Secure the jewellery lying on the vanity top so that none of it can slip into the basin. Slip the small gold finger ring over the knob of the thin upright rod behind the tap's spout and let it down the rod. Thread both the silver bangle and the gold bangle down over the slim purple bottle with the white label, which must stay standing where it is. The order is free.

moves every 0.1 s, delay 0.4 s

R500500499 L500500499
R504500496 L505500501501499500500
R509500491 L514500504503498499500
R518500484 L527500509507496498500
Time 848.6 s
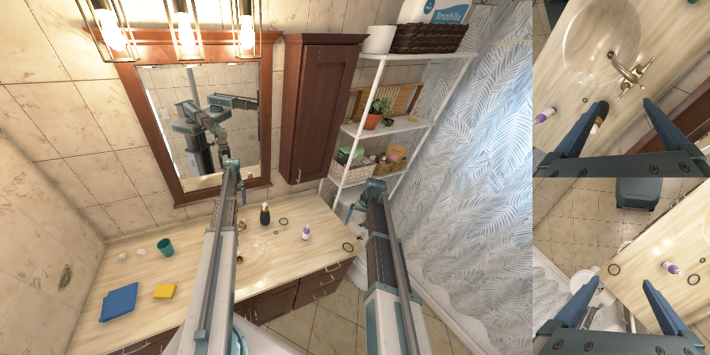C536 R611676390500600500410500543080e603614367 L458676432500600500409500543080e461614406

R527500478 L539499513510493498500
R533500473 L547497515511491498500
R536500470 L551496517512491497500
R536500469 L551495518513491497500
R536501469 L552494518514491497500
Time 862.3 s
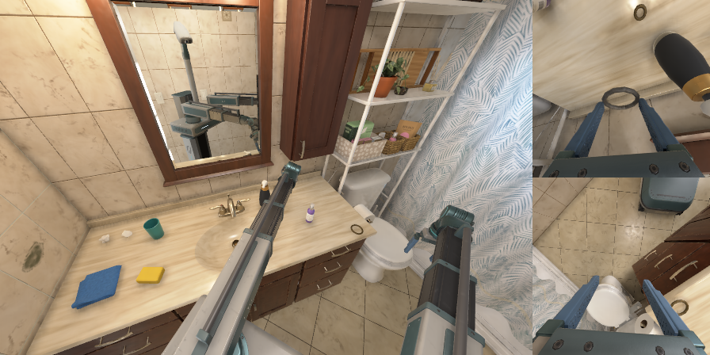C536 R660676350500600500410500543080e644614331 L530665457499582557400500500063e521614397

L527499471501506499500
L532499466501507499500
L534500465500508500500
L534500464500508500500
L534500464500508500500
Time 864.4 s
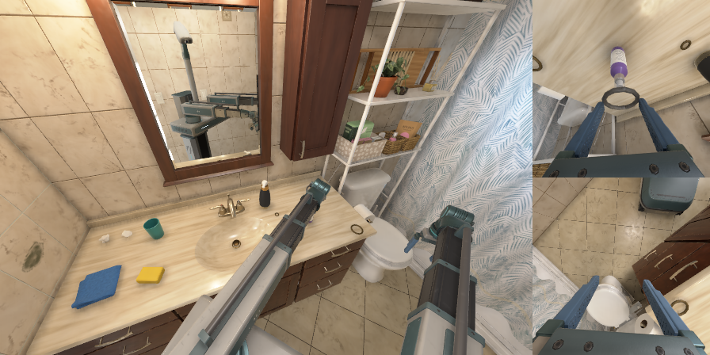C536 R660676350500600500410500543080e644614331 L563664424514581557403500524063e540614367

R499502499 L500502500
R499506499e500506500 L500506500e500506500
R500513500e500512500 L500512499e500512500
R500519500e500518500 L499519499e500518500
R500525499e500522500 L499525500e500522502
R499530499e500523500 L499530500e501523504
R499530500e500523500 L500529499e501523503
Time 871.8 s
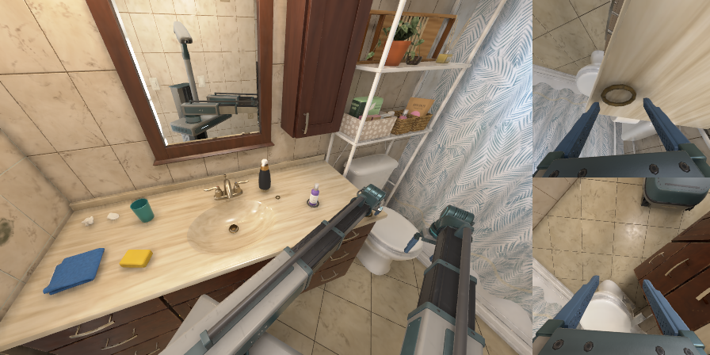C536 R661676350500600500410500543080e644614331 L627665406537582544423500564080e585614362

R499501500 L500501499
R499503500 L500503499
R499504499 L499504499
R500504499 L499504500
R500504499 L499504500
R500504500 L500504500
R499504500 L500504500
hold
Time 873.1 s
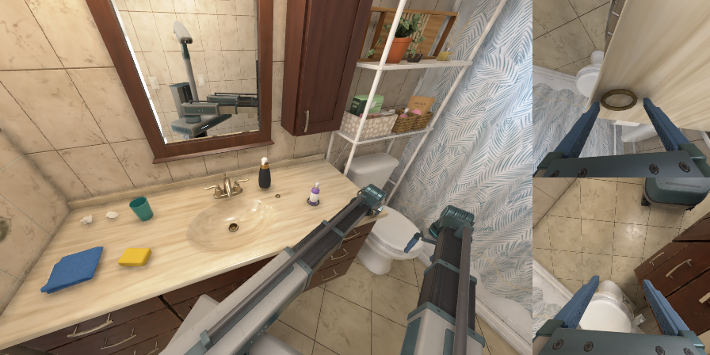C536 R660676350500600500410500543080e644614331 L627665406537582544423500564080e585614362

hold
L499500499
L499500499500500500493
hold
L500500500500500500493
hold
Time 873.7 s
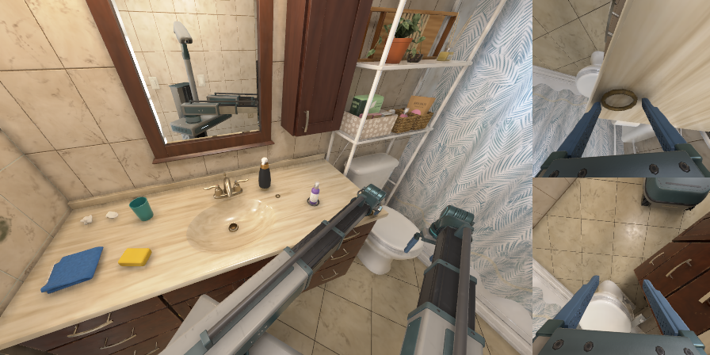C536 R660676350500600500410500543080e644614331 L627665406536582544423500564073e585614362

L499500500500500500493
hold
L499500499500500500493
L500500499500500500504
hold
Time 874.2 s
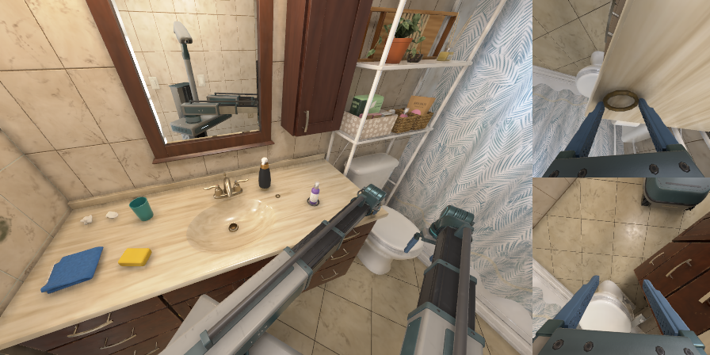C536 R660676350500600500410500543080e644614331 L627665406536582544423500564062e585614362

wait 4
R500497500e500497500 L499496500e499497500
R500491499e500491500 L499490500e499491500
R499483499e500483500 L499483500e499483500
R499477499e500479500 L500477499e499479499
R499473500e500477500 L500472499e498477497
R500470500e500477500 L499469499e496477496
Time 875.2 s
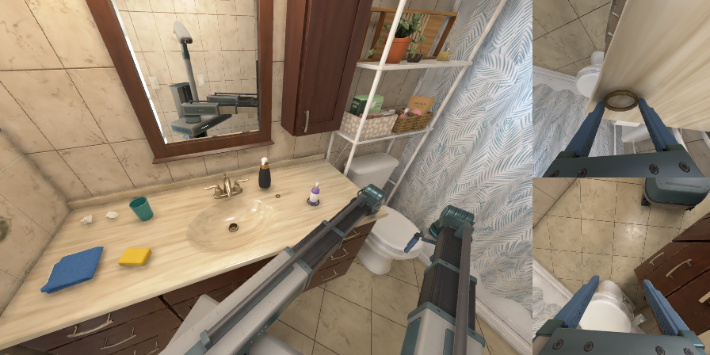C536 R660676350500600500410500543080e644613331 L627665406536582544423500564062e585613362

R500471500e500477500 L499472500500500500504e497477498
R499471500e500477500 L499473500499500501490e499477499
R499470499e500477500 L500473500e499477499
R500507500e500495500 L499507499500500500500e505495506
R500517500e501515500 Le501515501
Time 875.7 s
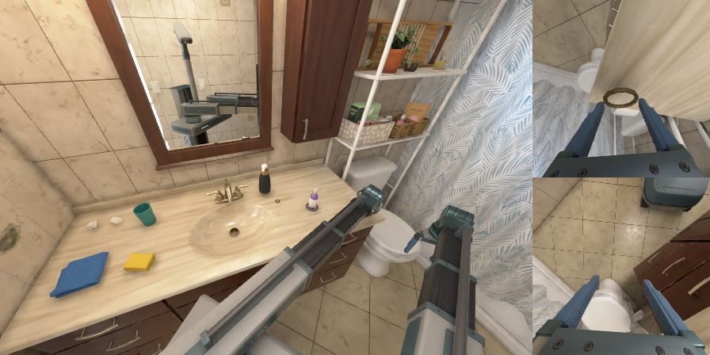C536 R661676350500600500410500543080e644612331 L627664406538581545423500564062e584612361

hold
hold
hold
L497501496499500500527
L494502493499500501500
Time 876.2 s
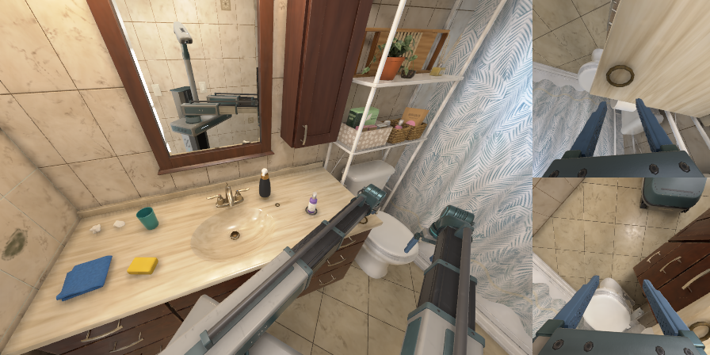C536 R660676350500600499410500543080e644614331 L627664406537581545423500564053e584614361

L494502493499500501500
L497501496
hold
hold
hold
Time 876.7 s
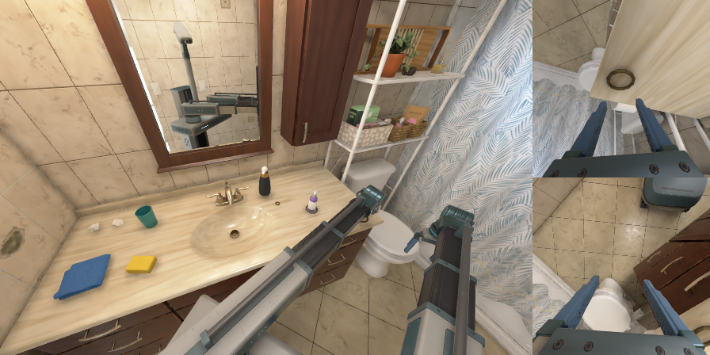C536 R661676350500600500410500543080e644614331 L625665404537582544423500564064e583614360

L503500506
L506500511
L506500510
L503500504
hold
hold
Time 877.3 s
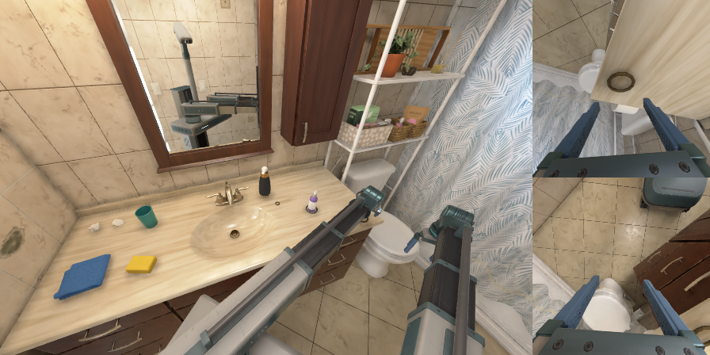C536 R661676350500600500410500543080e644614332 L626665406537582544423500564080e584614362

hold
R499503499 L499502500
R499509499e500509500 L499509500e500509501
R500518500e500517500 L500518500e500517501
R500524500e501522500 L500524500e501522501
R500525500e500523500 L500524499e500523500
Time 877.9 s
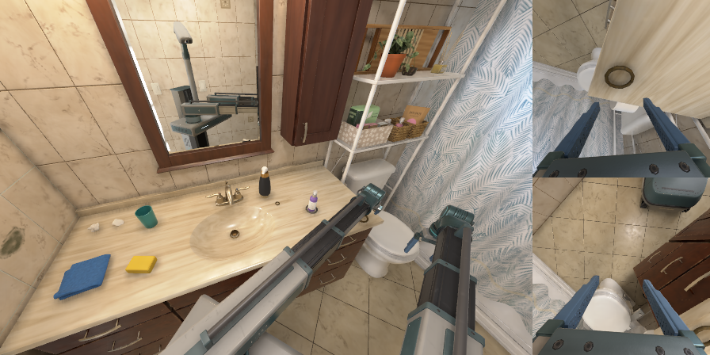C536 R660676350500600500410500543080e644614331 L627665408537582544423500564080e585614363

R499520499e500520500 L499520499e499520500
R499512499e500512500 L499512499e499512500
hold
hold
R500500500
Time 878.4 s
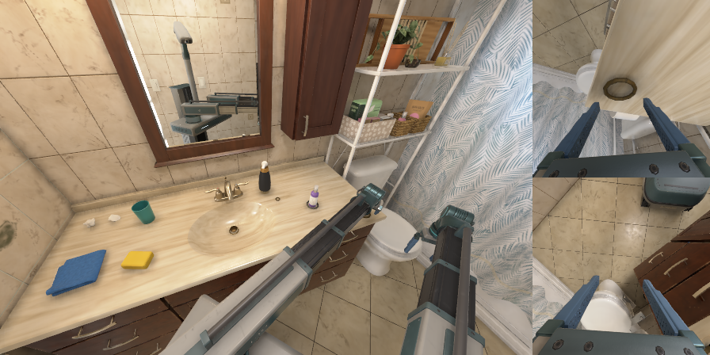C536 R661676350500600500410500543080e644614331 L627665408537582544423500564080e585614363

hold
hold
L500501500
R499502499
R499503500 L499502500
R499503500 L499503499
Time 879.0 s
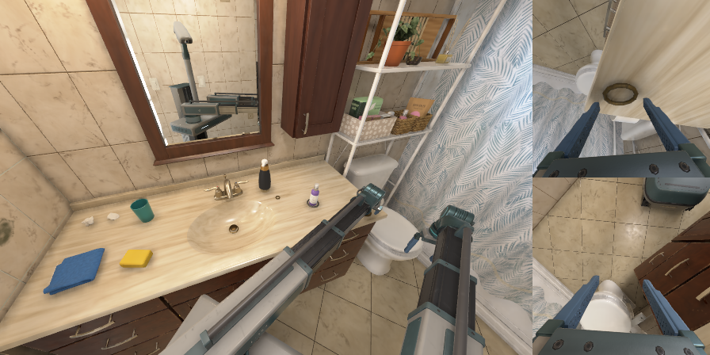C536 R661676350500600500410500543080e644614331 L627665408537582544423500564080e585614363

R500504500 L499504499
R500504499 L500504500
R499505499 L500505500
R499504500 L500504500
R499503500 L499503499
hold
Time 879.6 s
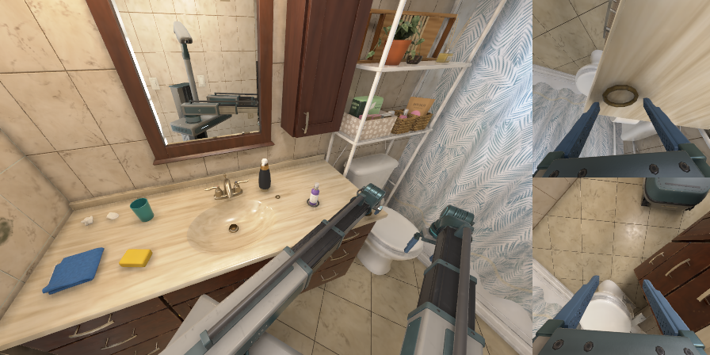C536 R661676350500600500410500543080e644614331 L627665408537582544423500564080e585614363

hold
hold
L500501500500500500493
hold
hold
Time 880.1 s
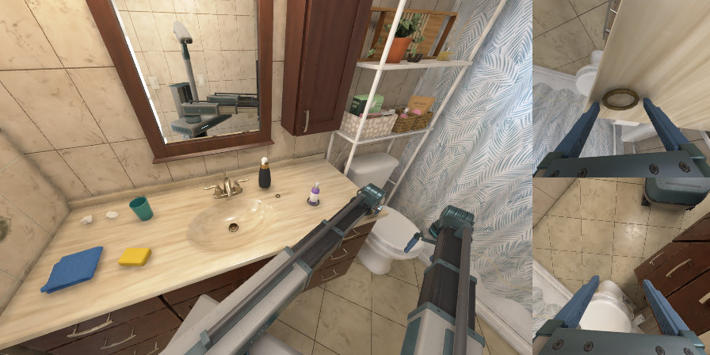C536 R660676350500600500410500543080e644614331 L627665408537582544423500564080e585614363

L499500499
hold
L499500500500500500493
hold
L499500500500500500493
L500500499
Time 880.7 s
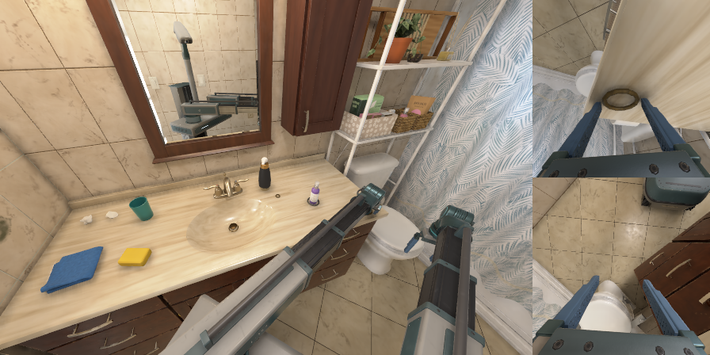C536 R660676350500600500410500543080e644614331 L627665408537582544423500564073e585614363

L500500499500500500493
hold
L499500500500500500493
L499500500500500500504
hold
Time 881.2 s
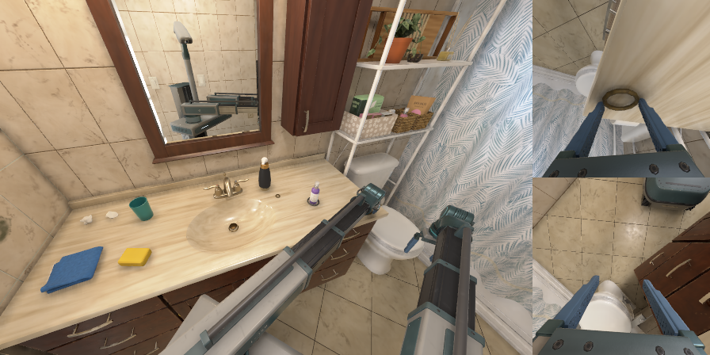C536 R660676350500600500410500543080e644614331 L627665408536582544423500564062e585614363

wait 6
R500497500e500497500 L500496499e499497500
R500491500e500491500 L500490499e499491500
R500483499e500483500 L500483499e499483500
R499477499e500479500 L499477500e499479499
R499472499e500477500 L499472500e497477498
R499470500e500477500 L499469499e496477496
R500471500e500477500 L499472499e497477497
R500470500e500477500 L500473499e499477499
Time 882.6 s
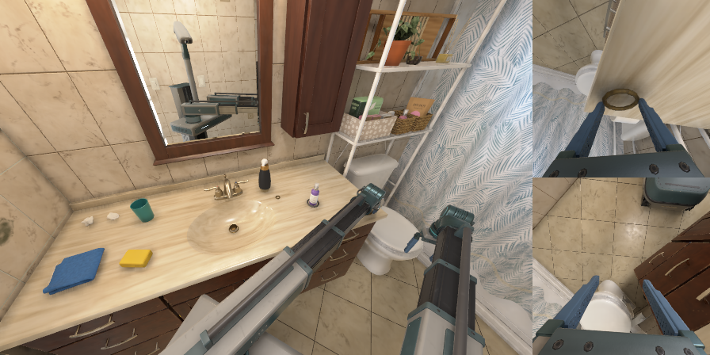C536 R661676350500600499410500543080e644612331 L627665408537582544423500564062e585612363

R499471499e500477500 L500474500e500477500
R499471499e500477500 L499473500e499477499
R499470500e500477500 L499472500e498477499
R500470500e500477500 L499473499e498477499
R499471500e500477500 L500474499e499477500
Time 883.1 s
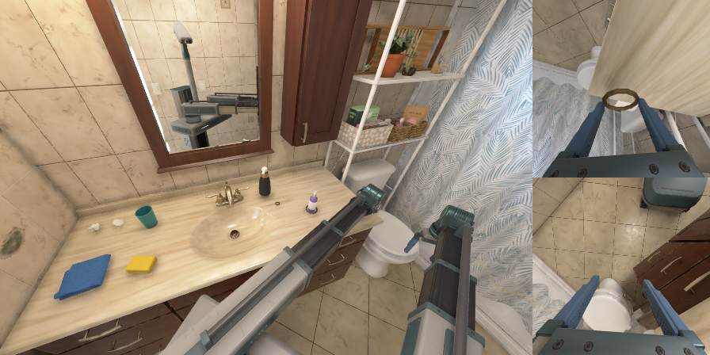C536 R661676350500600500410500543080e644612331 L627664408538581545423500564062e585612362

R499471499e500477500 L500474499e499477500
R499471499e500477500 L499474500e499477500
R500474499e500477500 L499477500e500477501
R500480500e500480500 L499482500e501480503
R500489500e500489500 L500490499e501489501
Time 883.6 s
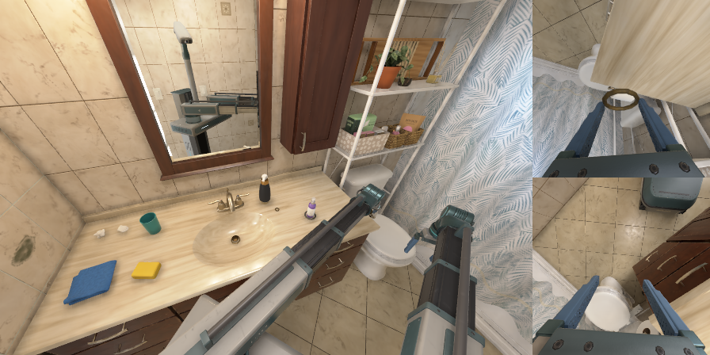C536 R660676350500600500410500543080e644612331 L627664408537581545423500564062e585612363

hold
hold
hold
hold
L490500502
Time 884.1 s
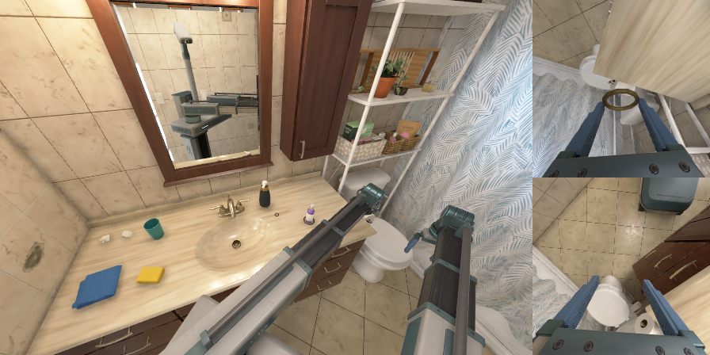C536 R661676350500600500410500543080e644614331 L627665408536582544423500564062e585614363

L479500505500499500500
L465500508500498499500
L455499510501497499500
L447500512501496500500
L445500512500496500500
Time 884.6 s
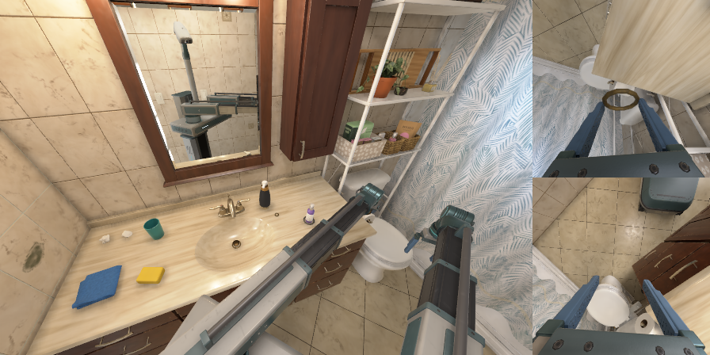C536 R661676350500600500410500543080e644614331 L624665409536582544423500564062e582614364

L444500513500496500500
L444500513501496500500
L444500513500496500500
L445500512500496500500
L449500512500496500500
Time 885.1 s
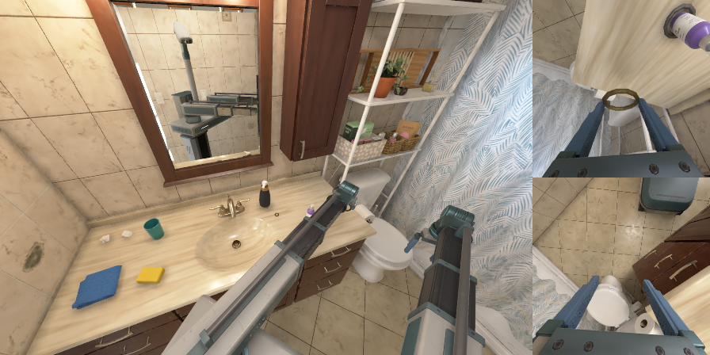C536 R661676350500600500410500543080e644614331 L597665415534582547419500559062e559614366

L456500510501497500500
L467500508501498501500
L478501505500498501500
L488501502
L494500500500499500500
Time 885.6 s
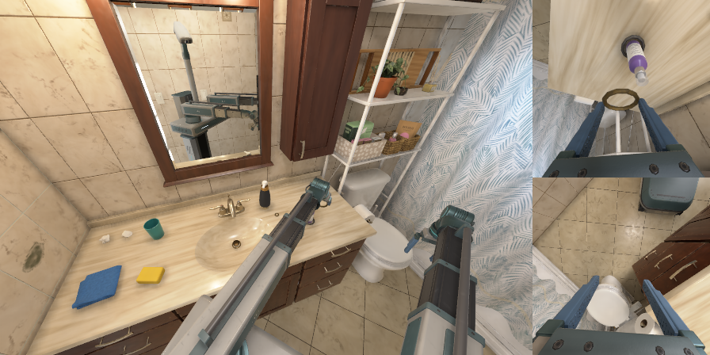C536 R661676350500600500410500543080e644614331 L570664421531581549415501553062e537614369

L498500500
L499500500
hold
hold
hold
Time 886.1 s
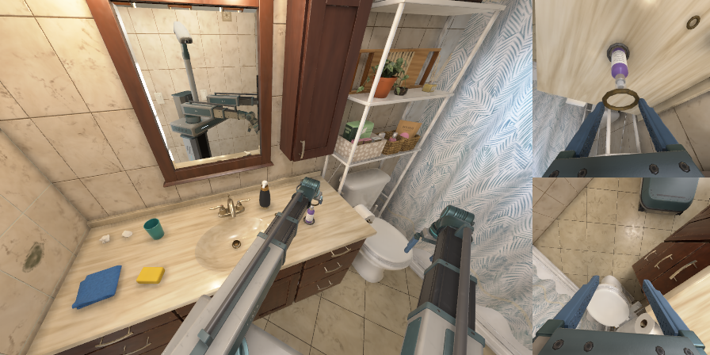C536 R661676350500600500410500543080e644614331 L564664423530581550414500552062e532614370

R499502499 L500502499
R499507499e500506500 L500506499e500506500
R499513500e500513500 L500513499e500513500
R500520500e500519500 L499520500e500519501
R500526500e500522500 L499526500e501522502
R500531499e500523500 L500530500e502523504
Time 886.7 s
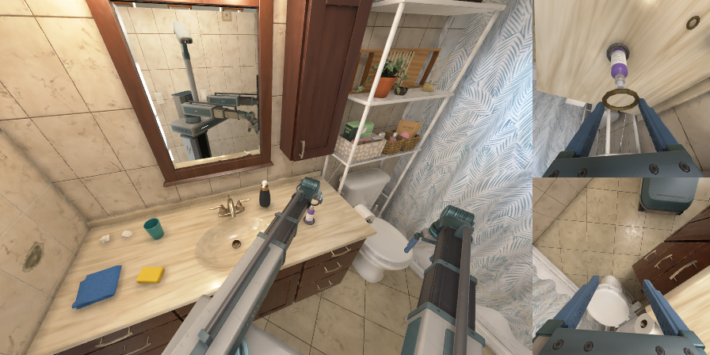C536 R661676350500600500410500543080e644614331 L564664423530581550414500552062e532614370

R499530499e500523500 L500529499e502523503
R499529499e500523500 L500527499e500523501
R500530500e500523500 L499527499e500523501
R500529500e500523500 L499526500e500523500
R500529500e500523500 L499526500e500523501
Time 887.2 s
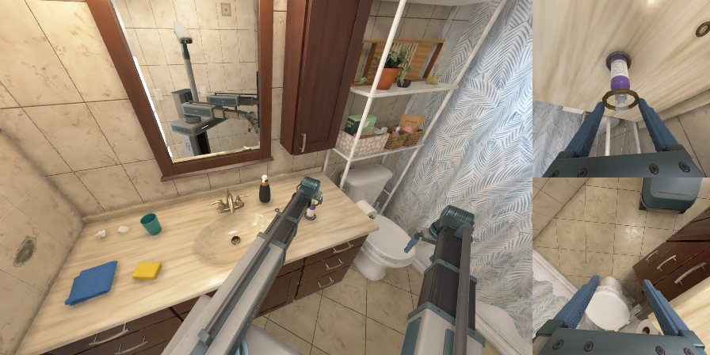C536 R661676350500600500410500543080e644614331 L564665423529583548414500552062e533614371

R499530499e500523500 L500527500e500523501
R499529499e500523500 L500526499e500523501
R500529499e500523500 L500526499e500523500
R500528500e500523500 L499525499e499523500
R500525500e500523500 L500522500e498523498
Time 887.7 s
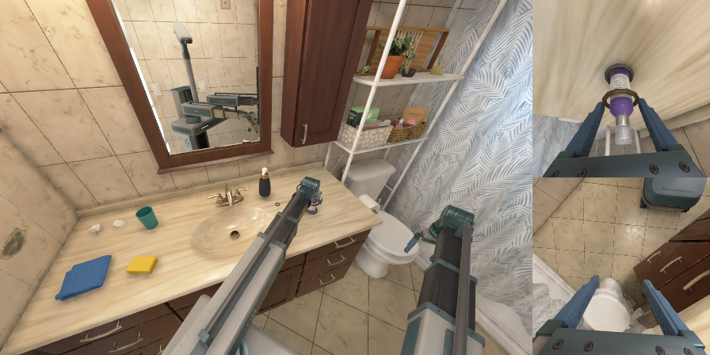C536 R661676350500600500410500543080e644614331 L564665423529582549414500552062e533614371

R499518500e500518500 L500516500e498518498
hold
L499501499
hold
hold
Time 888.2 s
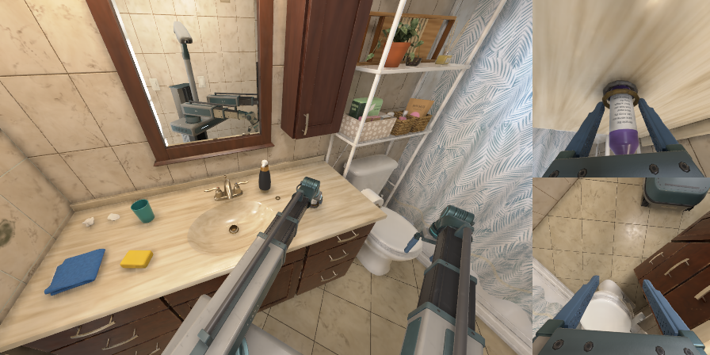C536 R661676350500600500410500543080e644614331 L564664423530581550414500552062e532614370

hold
L500500500500500500518
hold
hold
L499500499
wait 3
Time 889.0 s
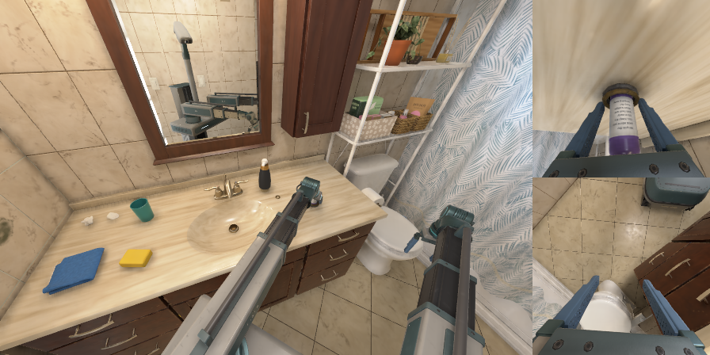C536 R661676350500600500410500543080e644614331 L564664423530581550414500552066e532614370

hold
R500499499 L500498500
R500492499e500492500 L500492500e500492500
R500484499e500484500 L500484499e500484500
R499478500e500479500 L499478499e499479499
R499478500e500478500 L499478499e499478500
R499484500e500483500 L500483500e499483500
R500493499 Le500492500
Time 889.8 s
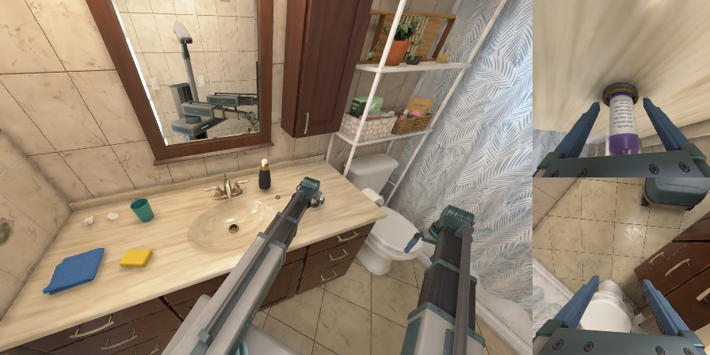C536 R661676350500600499410500543080e644612331 L564664423530581550414500552080e532612370

hold
R500501500
L499500499
hold
L499500498500500500493
